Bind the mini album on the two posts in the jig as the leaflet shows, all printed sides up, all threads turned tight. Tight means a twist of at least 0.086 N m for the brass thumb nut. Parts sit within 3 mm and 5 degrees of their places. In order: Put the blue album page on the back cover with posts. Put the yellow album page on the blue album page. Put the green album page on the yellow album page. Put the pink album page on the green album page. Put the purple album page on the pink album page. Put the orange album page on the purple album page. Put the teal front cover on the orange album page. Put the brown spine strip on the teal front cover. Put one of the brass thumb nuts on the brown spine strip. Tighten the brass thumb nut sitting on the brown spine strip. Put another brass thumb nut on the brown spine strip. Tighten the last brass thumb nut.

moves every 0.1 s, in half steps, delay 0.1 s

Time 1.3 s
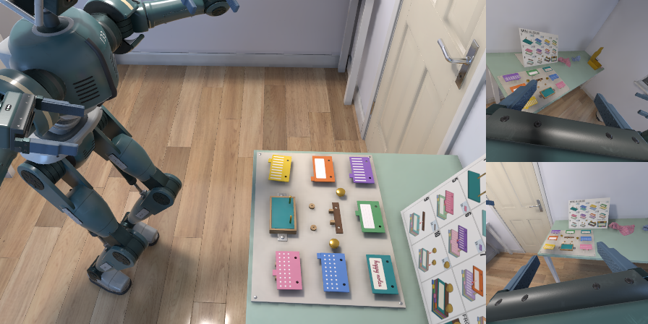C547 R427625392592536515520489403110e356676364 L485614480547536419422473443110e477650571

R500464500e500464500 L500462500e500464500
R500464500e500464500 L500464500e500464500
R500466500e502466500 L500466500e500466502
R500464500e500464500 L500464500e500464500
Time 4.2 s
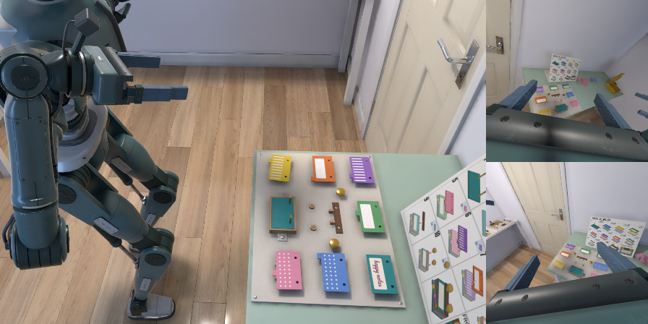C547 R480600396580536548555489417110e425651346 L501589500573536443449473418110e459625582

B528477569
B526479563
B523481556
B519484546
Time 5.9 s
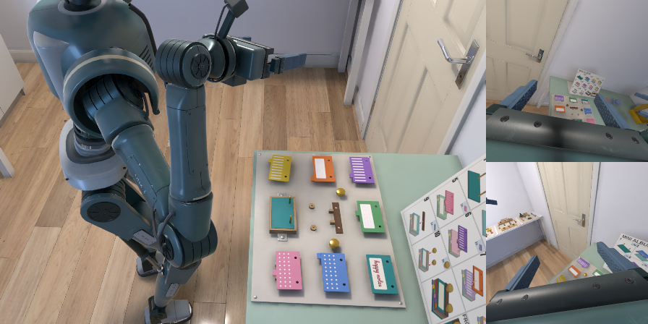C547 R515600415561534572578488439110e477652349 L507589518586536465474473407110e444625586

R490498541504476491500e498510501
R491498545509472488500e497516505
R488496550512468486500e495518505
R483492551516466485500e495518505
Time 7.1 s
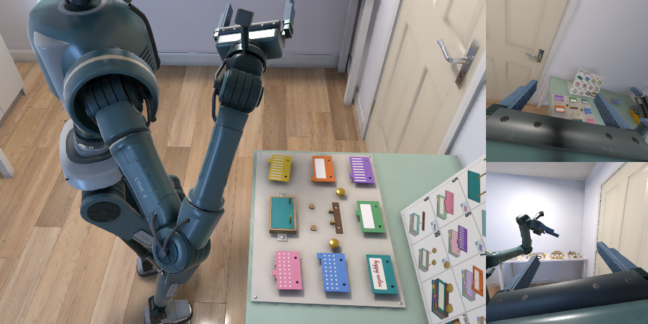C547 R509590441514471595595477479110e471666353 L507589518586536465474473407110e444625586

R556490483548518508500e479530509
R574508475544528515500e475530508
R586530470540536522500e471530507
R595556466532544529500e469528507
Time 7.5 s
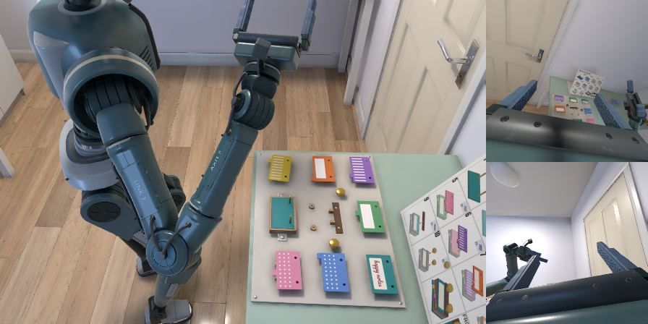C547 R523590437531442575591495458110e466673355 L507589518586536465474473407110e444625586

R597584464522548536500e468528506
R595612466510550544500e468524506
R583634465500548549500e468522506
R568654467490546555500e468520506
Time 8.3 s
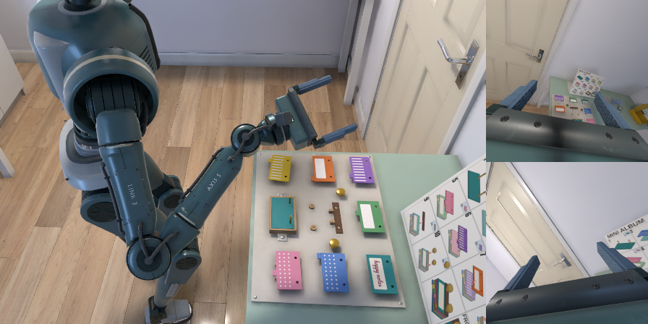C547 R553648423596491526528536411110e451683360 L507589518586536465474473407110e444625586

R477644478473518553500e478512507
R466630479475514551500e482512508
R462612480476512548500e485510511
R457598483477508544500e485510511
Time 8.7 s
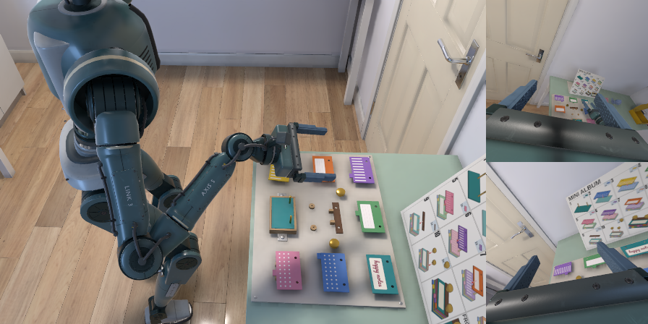C547 R548678419594533511504523403110e446686362 L507589518586536465474473407110e444625586

R454584485480506538500e487508509
R456568487484504533500e490508508
R462554488485502527500e492508506
R467544490488500524500e495506505
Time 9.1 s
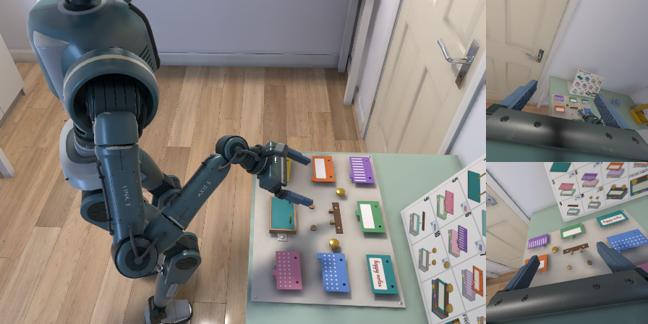C547 R539694416583556502496509400110e444687363 L507589518586536465474473407110e444625586

R473534493491500518500e495504505
R481520495493500513500e497502505
R488512499496500507500
hold
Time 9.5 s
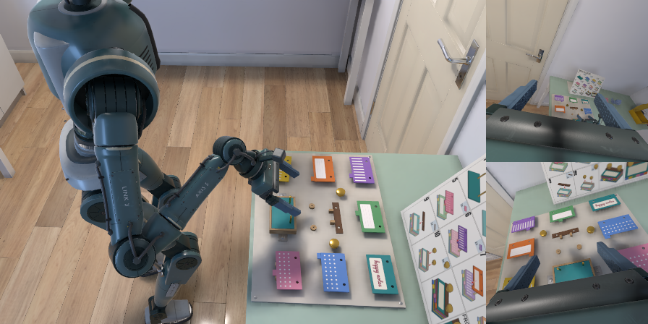C547 R532702414574568496495500400110e442688364 L507589518586536465474473407110e444625586

hold
hold
R513506474500500500496
R527514449500500498500
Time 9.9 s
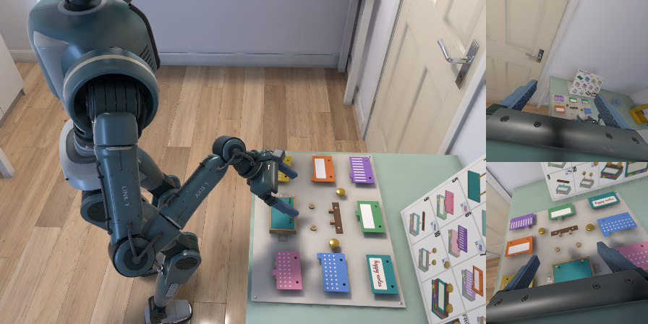C547 R533703413573568497495500400110e442687363 L507589518586536465474473407110e444625586

R538520431
R545522418499500496500e486468466
R546524413e487470470
R547526411499498496500e493470471
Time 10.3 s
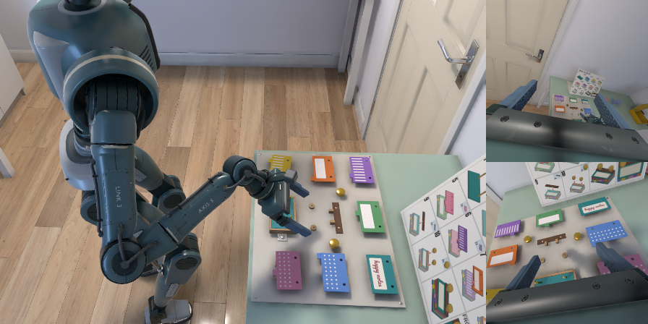C547 R541708397574567496495500400106e439680355 L507589518586536465474473407110e444625586

R546524413499498496500e500472473
R545522416501500496500e508474477
R538520429501500496500e510478484
R527514447
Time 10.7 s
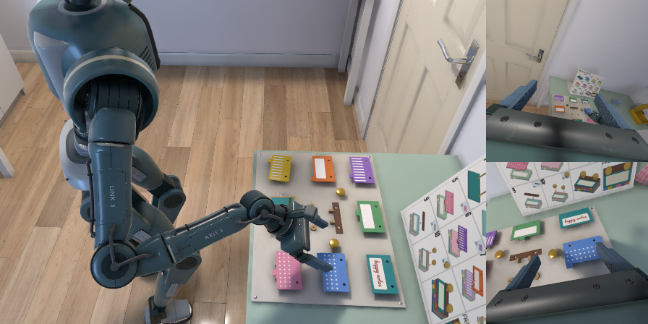C547 R552713378576565497496500400106e440674350 L507589518586536465474473407110e444625586

R515508473499500498500
R504502491
hold
hold
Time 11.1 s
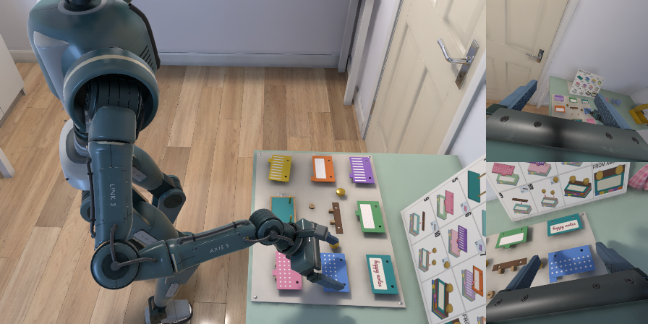C547 R554715373577564497497500400106e441673349 L507589518586536465474473407110e444625586

hold
hold
R510518502
R518536502
R516540500
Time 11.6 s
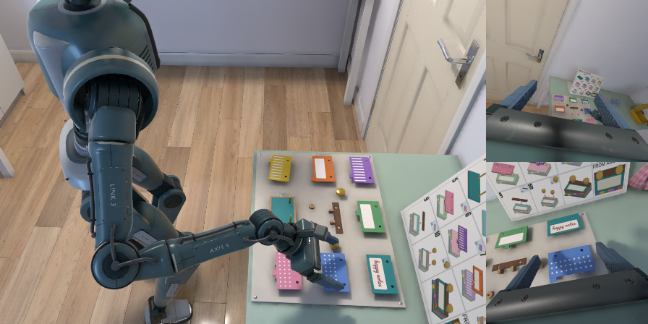C547 R556717373577564497496500400106e443675350 L507589518586536465474473407110e444625586

R508532500
R502518500
R500508500
hold
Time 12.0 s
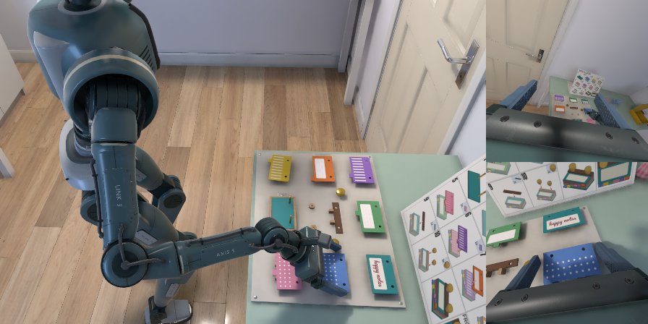C547 R557723373577564497497500400106e444677352 L507589518586536465474473407110e444625586

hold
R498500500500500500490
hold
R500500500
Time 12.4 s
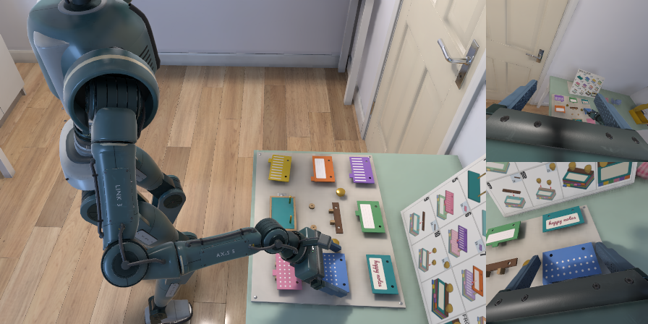C547 R557723373577564497497500400100e444677352 L507589518586536465474473407110e444625586

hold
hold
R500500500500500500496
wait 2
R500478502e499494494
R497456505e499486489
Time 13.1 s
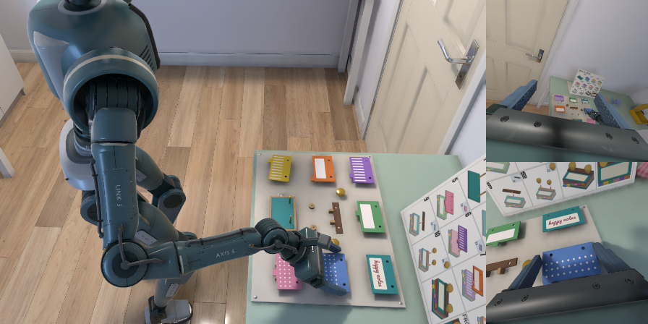C547 R557721373577564497496500400099e444676352 L507589518586536465474473407110e444625586

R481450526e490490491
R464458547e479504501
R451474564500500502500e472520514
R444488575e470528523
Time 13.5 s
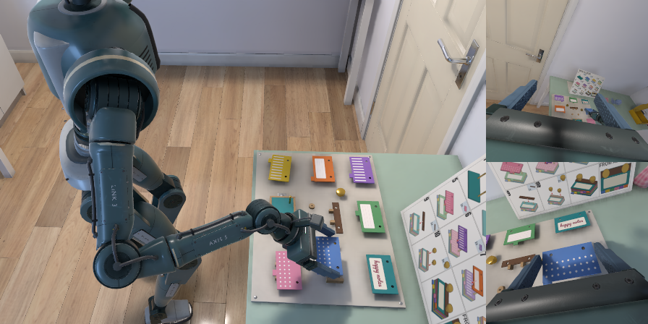C547 R550713383577564497497500400100e440677352 L507589518586536465474473407110e444625586

R442496576502500500500e468532529
R442496576e470534532
R442496578e473532535
R442496578e474532537
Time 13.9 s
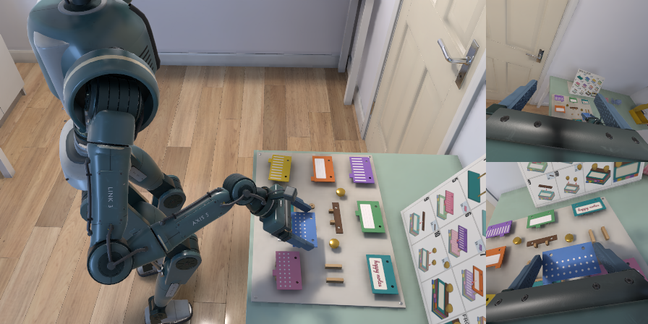C547 R537711400577564497496501400099e433684359 L507589518586536465474473407110e444625586

R445498571500500502500e478530538
R452500562e481526536
R466506547e483518529
R478512530e485512519
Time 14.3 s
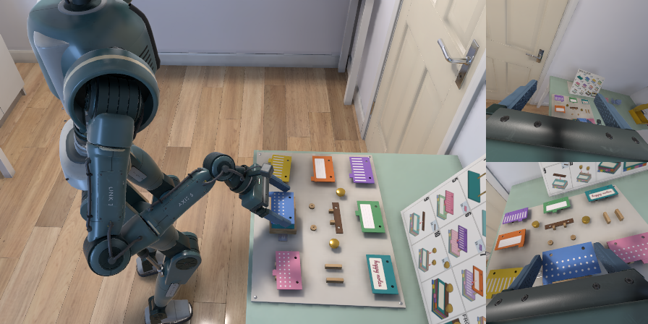C547 R526711414576564497496500400099e428690367 L507589518586536465474473407110e444625586

R490510514
hold
hold
R510502500501500502500
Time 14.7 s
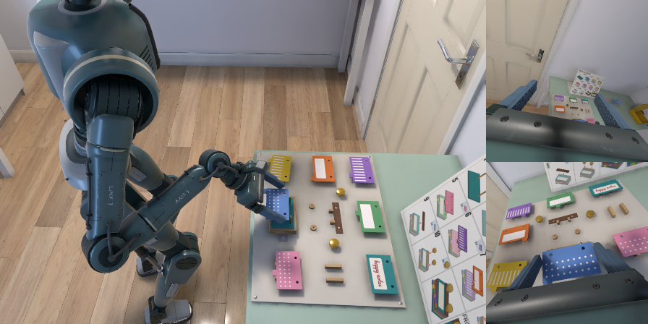C547 R525712416576564497496501400099e427691368 L507589518586536465474473407110e444625586

R518502500501500504500
R518504500
R513504499500500502500
R506504499
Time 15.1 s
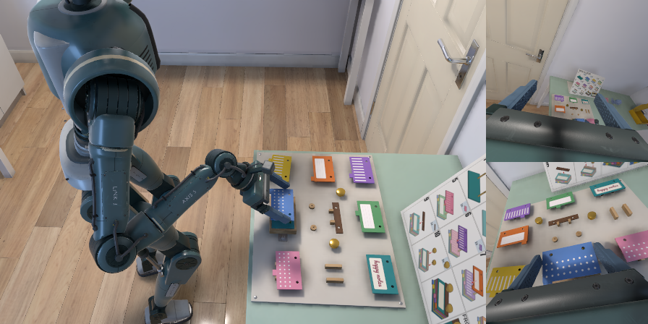C547 R529713416575566498496501400099e431691368 L507589518586536465474473407110e444625586

R504504501
R502508500
R500512500
R498520500
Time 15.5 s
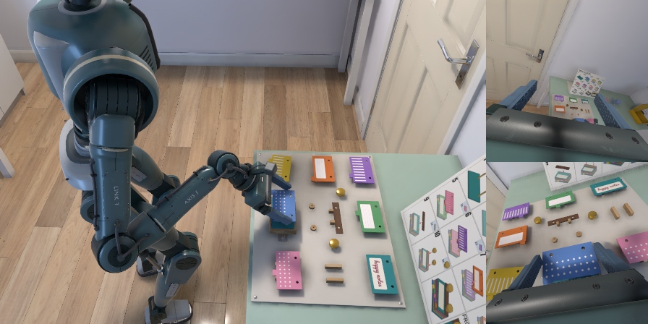C547 R529714416575566498496501400099e431692369 L507589518586536465474473407110e444625586

R500528500
R500526500
R498522500
R498516500
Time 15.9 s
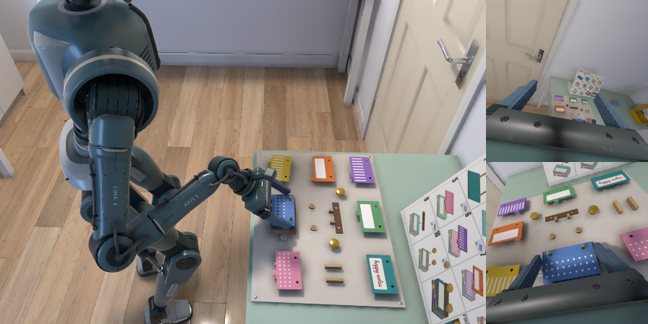C547 R529720416575566498496501400099e430692369 L507589518586536465474473407110e444625586

R500508500
Re497502505
hold
hold
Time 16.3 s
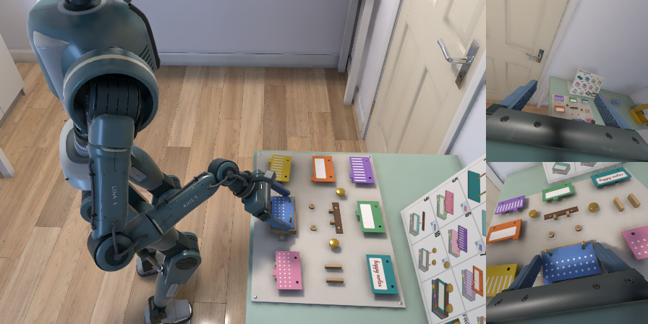C547 R529721416575566497496500400099e429692370 L507589518586536465474473407110e444625586

R500500500500500500510
R500500500500500500509
hold
hold
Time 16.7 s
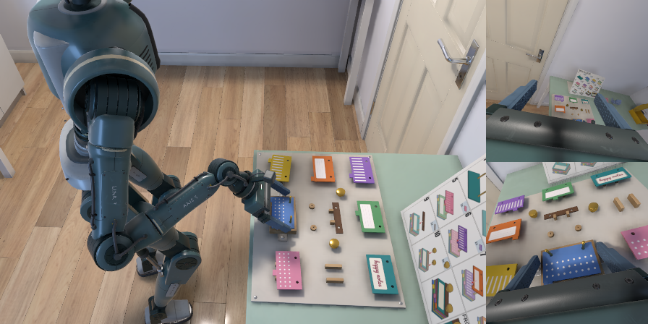C547 R529721416575566497496500400108e429692370 L507589518586536465474473407110e444625586

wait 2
R501472502
R500448510
R497456545502502500500e526524535
R497478580500506502500e531544576
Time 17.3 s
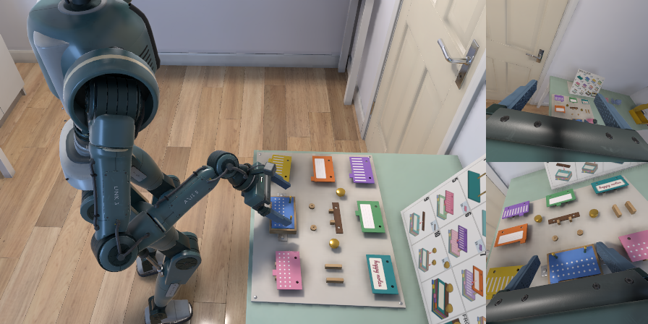C547 R529713420575566497495501400108e433694372 L507589518586536465474473407110e444625586

R494496598500508502500e531546598
R493506603500508502500e526540601
R493510603500508502500e523530600
R494510601500508502500e519520597
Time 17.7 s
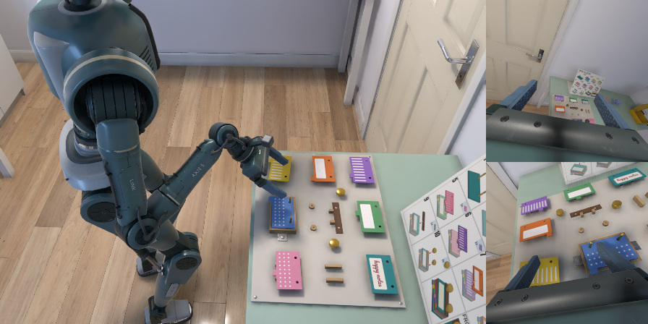C547 R528713442574567492489500401108e439703394 L507589518586536465474473407110e445625586

R493508587500506502500e515512582
R494506565
R498504534502502500500
hold
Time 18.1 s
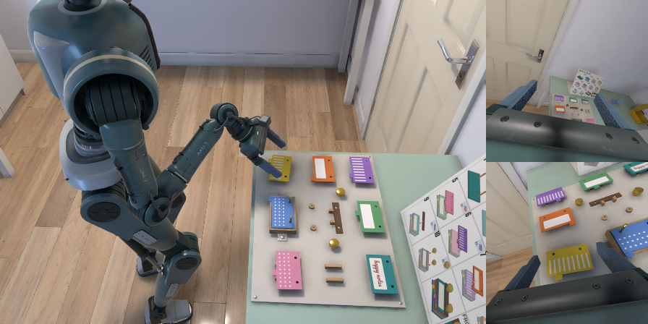C547 R527715456573568489485500401108e442705408 L507589518586536465474473407110e444625586

hold
hold
hold
R511516497
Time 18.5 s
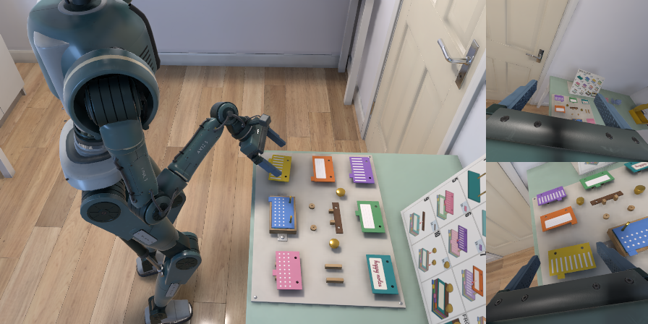C547 R527715456573568489485500401108e442705408 L507589518586536465474473407110e444625586

R520530495
R516532496
R509528498
R502518499
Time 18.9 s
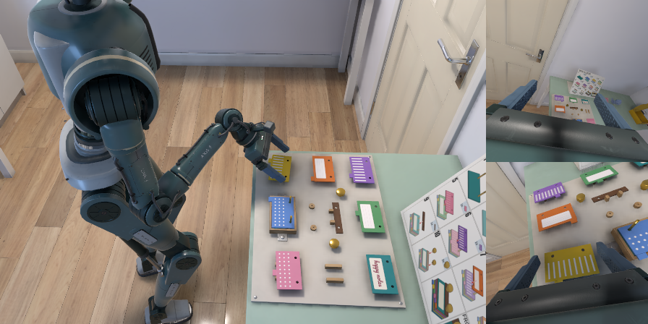C547 R530721456573568489485500401108e443704406 L507589518586536465474473407110e444625586

R500506500
hold
R500500502500502500488
hold
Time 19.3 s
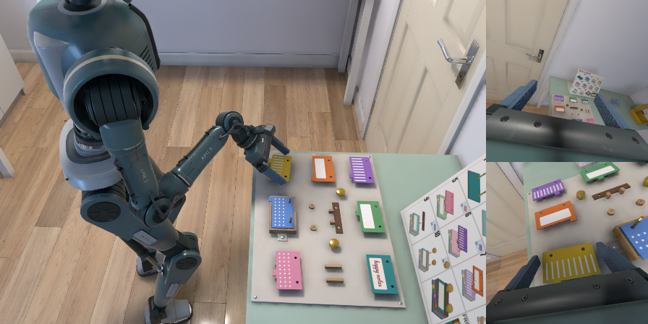C547 R530722456573568489485500401104e442704407 L507589518586536465474473407110e444625586

R500500500
hold
hold
R500500500500500500496
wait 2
R500480498
R498460491500498500500
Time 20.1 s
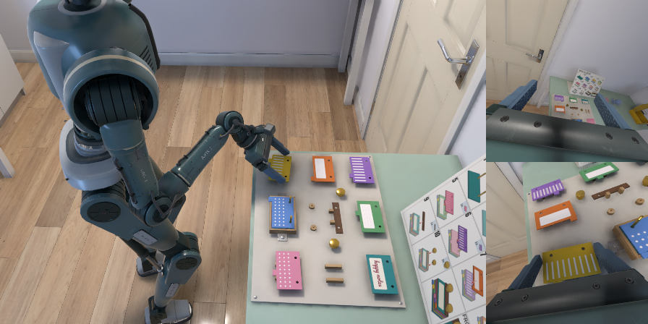C547 R530722456573568489484500401099e443704407 L507589518586536465474473407110e444625586

R496458466500496500500
R494464439500496500500
R492476422500494500500e479492435
R491490413500494502500e472486423
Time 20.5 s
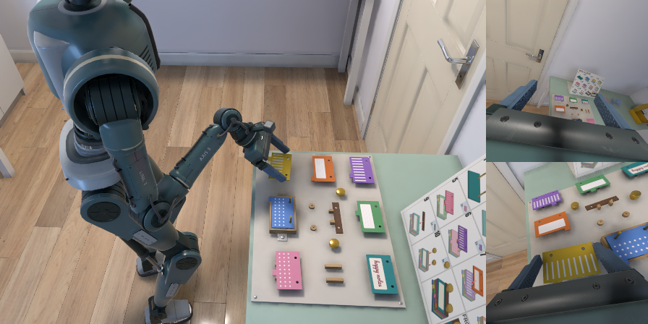C547 R529713446573568491487501401099e441703397 L507589518586536465474473407110e444625586

R492492407500494502500e470476412
R491492409500494500500e470470412
R492494418500494500500e469466416
R491496428500494500500e473464427
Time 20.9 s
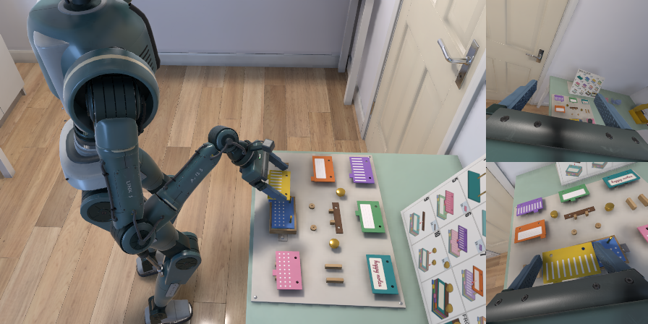C547 R527712426573569495493501400099e434697378 L507589518586536465474473407110e444625586

R495502445500496500500e476470449
R496506464
R498506483
R499502496
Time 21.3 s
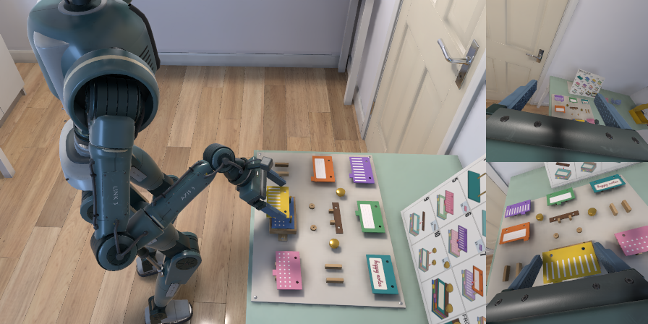C547 R525712416573569497495501400099e430692370 L507589518586536465474473407110e444625586

hold
hold
R509502498
R517502498
R519502498
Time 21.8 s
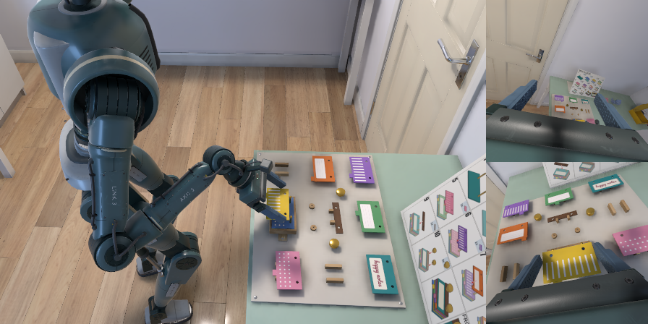C547 R527713415573569497495501400099e431692370 L507589518586536465474473407110e444625586

R515502499
R508504500
R504504501
R502508500
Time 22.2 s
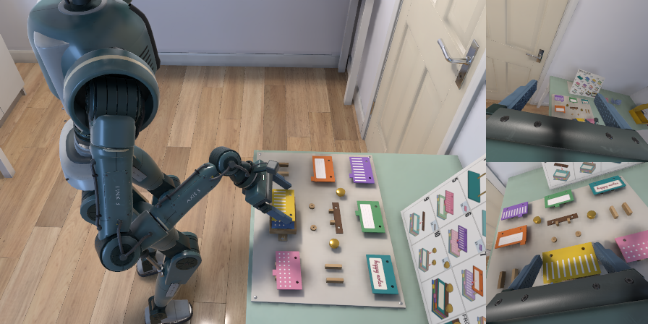C547 R529713415572569497495501400099e433693370 L507589518586536465474473407110e444625586

R500512500
R498518500
R499522498500500502500
R500522500
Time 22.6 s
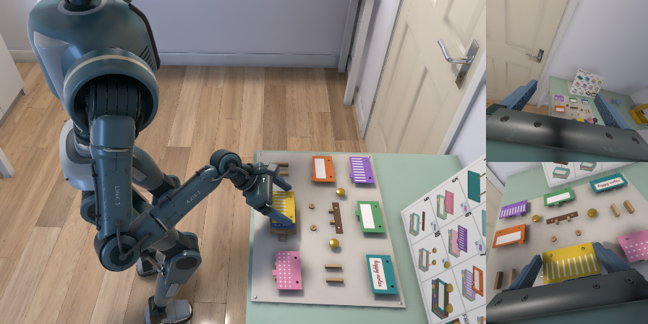C547 R529716415572569497495500400099e432693370 L507589518586536465474473407110e444625586

R500520500
R498514500
R500506500
R500502500
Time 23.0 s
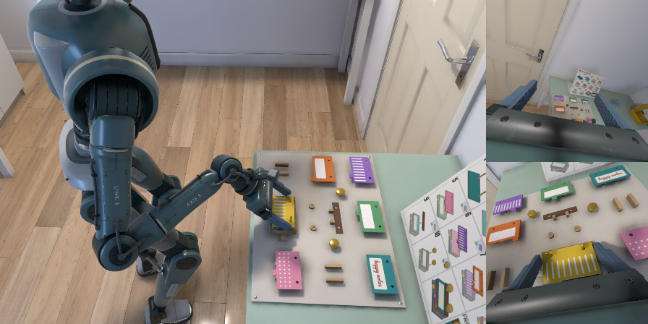C547 R529720415572569497495500400099e431693370 L507589518586536465474473407110e444625586

hold
hold
R500500500500500500510
R500500500500500500509
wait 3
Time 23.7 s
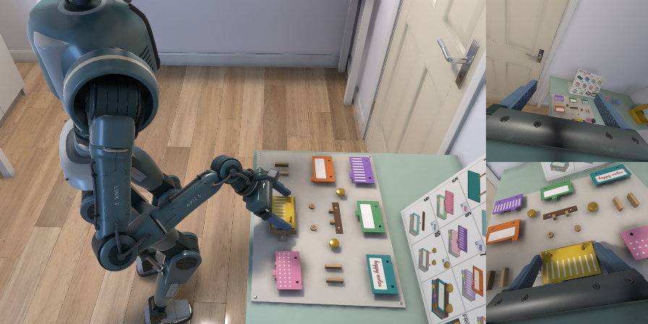C547 R529720415572569497495500400103e431693370 L507589518586536465474473407110e444625586

hold
hold
hold
R504472501e506502501
R515448499500500498500e522502501
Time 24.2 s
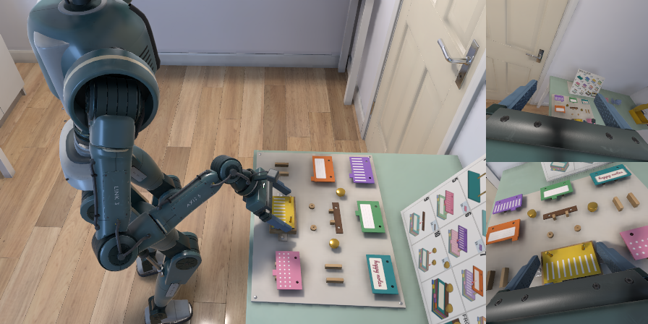C547 R530718415572569497495500400108e432693370 L507589518586536465474473407110e444625586

R548458499e550504504
R583480498499500496500e571506513
R601496498499498494500e576506519
R603504499499498494500e573504522
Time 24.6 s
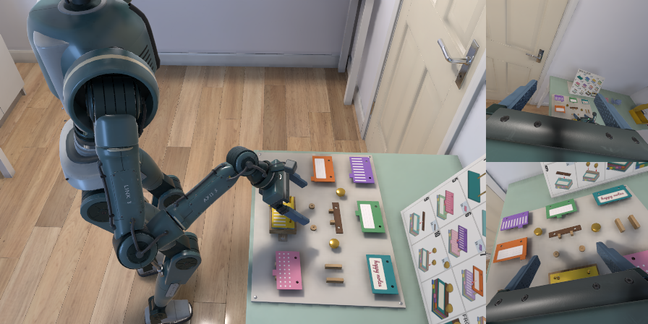C547 R543712415574567497496500400108e442694372 L507589518586536465474473407110e444625586

R603508499499500494500e572500526
R605508499501500494500e571496528
R603508499501498494500e568494531
R599508500499498494500
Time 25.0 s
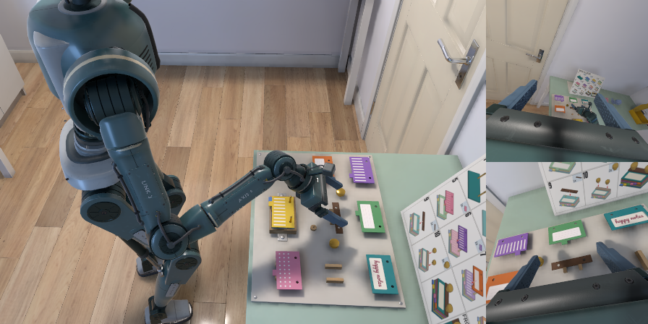C547 R569713414577564497496500400108e462693379 L507589518586536465474473407110e444625586

R582508500499500494500
R562506499
R533504500
hold
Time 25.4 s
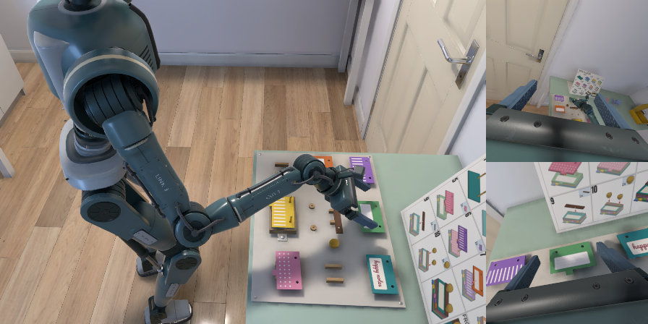C547 R583714414579562497496500400108e471691383 L507589518586536465474473407110e444625586

hold
hold
hold
hold
R513516497
